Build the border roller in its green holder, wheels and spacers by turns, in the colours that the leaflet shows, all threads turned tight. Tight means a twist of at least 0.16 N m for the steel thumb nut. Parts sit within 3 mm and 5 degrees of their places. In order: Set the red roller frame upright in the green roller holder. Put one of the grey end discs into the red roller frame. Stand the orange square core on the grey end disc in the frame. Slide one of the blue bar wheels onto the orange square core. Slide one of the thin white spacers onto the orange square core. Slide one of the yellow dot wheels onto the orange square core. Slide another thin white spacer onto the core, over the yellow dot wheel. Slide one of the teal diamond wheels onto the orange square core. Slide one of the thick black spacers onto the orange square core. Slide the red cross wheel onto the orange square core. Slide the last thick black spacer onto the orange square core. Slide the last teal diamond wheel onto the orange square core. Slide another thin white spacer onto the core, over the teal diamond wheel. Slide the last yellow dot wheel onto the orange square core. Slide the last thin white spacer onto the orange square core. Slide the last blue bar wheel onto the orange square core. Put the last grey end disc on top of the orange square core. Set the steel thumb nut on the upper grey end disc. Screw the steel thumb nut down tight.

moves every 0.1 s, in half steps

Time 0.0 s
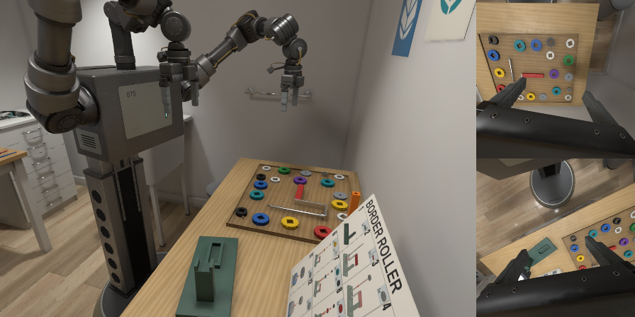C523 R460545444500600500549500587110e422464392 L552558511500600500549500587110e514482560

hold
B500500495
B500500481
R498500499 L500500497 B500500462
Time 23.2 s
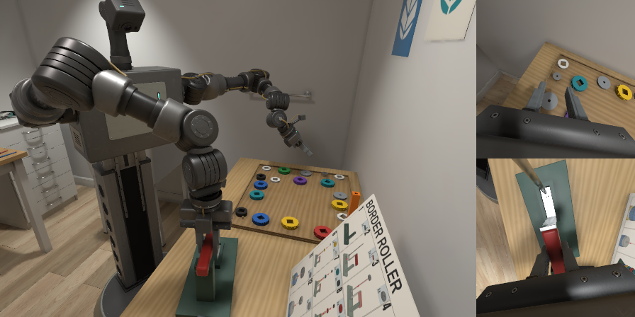C523 R485613371500600501600500493024e428514372 L582611523573568495493500400038e525541586

hold
hold
R498500499500500500500
hold
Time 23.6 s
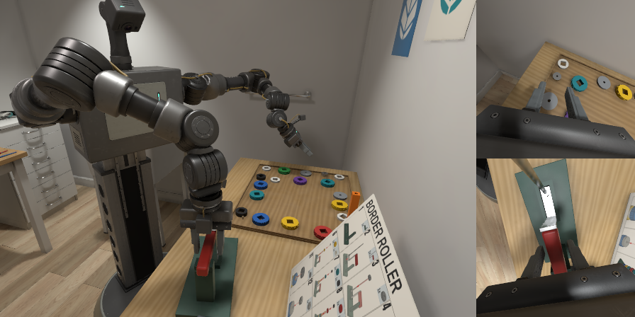C523 R485613371500600501600500493045e428514372 L582611523573568495493500400038e525541586

hold
R500488500
R500468500
R497438500
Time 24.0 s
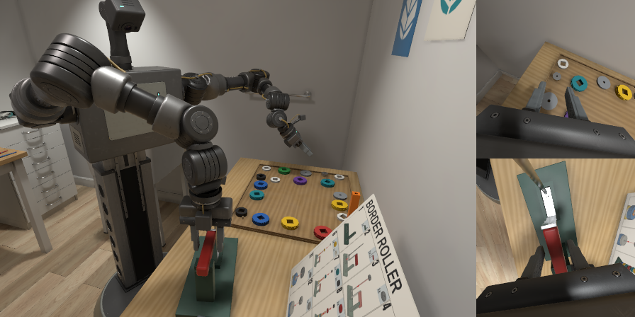C523 R485610371500600501600500493045e428512373 L582611523573568495493500400038e525541586

R492412501
R471404504
R440412507
R411428510
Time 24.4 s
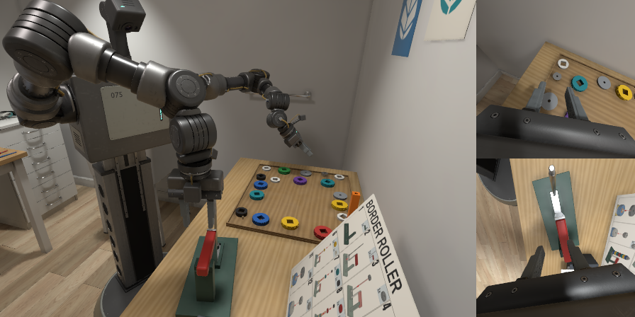C523 R478593372501600501600500493045e420500372 L583611523573568495493500400038e525541586

R397438512
R392444512
R392446512
R391446514
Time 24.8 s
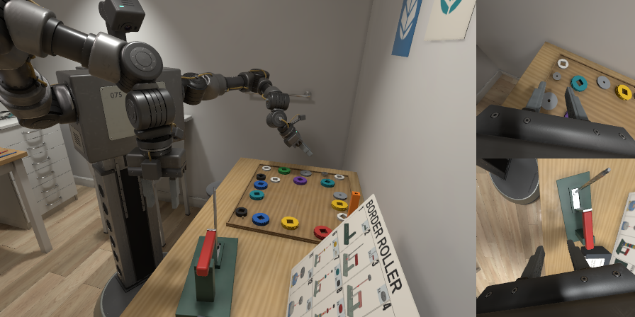C523 R458582374501600501600499493045e402488366 L582611523573568495493500400038e525541586

R391448514
R391448514e395454492
R391448514
R392448512
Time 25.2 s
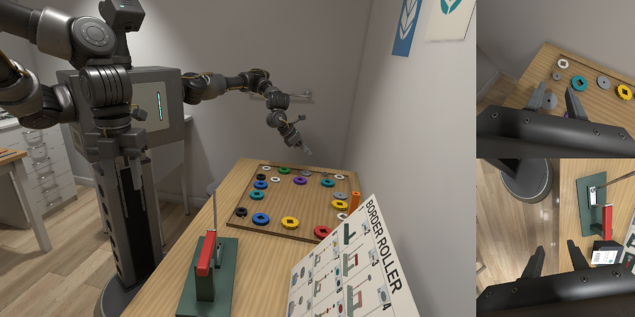C523 R437572377501600501600499493045e382480363 L582611523573568495493500400038e525540586

R393448513
R402450513
R411456510
R426464509
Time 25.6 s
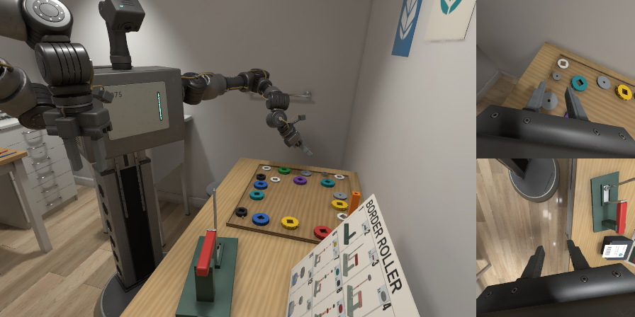C523 R421564379501600501600499493045e361476364 L582611523573568495493500400038e525540586

R440470507e436502502
R454478506e453508498
R469486503e468508497
R483492502499500502500e484504500
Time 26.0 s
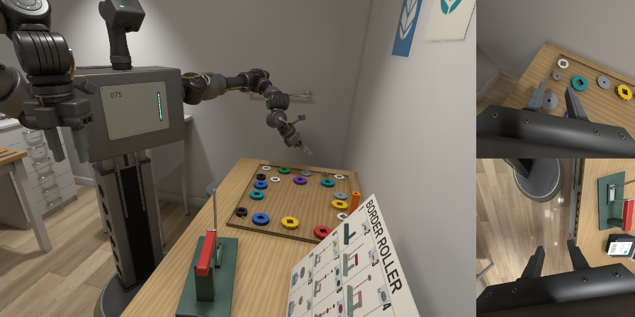C523 R411559380501600501600499493045e350477364 L582611523573568495493500400038e525540586

R492496501e494500501
L502500501
hold
hold
hold
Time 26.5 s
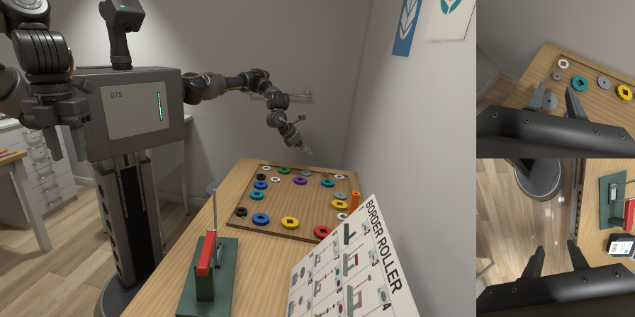C523 R410559380500600500600500493045e350477364 L582611523573568495493500400038e525540586

hold
hold
R500502500
hold
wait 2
